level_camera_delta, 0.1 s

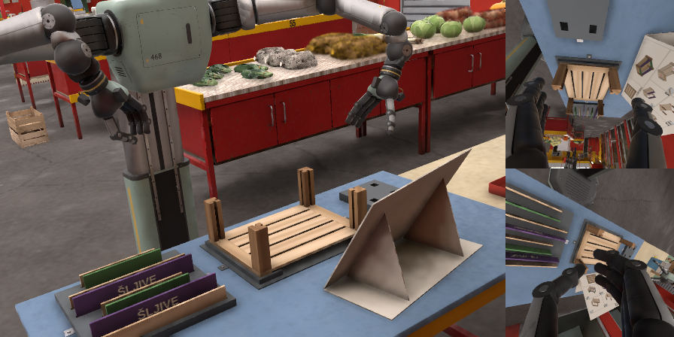R -315 342 1279, 36 87 34, 40 -47 78, 13, tips 0 -16 145, 23 14 146, 0 14 146, -23 14 146. L 310 469 1603, -43 86 -28, 55 0 -83, 126, tips 0 76 145, 23 -74 147, 0 -74 147, -23 -74 147. Base. Camera 722, -3 34 94, 100 10 0

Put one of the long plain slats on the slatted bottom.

R492528491490484501501t500499500i500500500m500500500r500500500 L500501500500500500500t500500500m500500500r500500500 B500500500
